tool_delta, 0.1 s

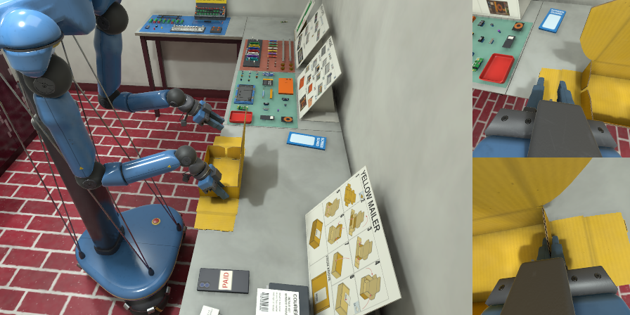R -47 949 859, 58 81 -6, -9 0 -100, 6. L -71 858 1185, 78 62 5, -5 14 -99, 29. Base. Camera 1773, 0 66 75, 100 0 0

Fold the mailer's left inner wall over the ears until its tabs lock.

R499500502500501500494 L457462489511499507540 B500500500
